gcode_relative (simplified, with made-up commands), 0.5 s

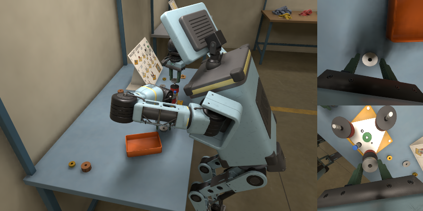R 370 -171 181, 0 0 -100, 97 -26 0, 43. L 333 90 18, 0 0 -100, 95 32 0, 58. Base. Camera -20 932 774, 34 -76 -56, -91 -41 -1

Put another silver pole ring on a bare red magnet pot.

T1 G91 G1 X0.2 Y-0.5 Z-5.3 A0.0 B0.0 C0.0 S31.6
T2 G91 G1 X-0.6 Y0.1 Z-1.4 A0.1 B0.2 C-0.1 S31.8
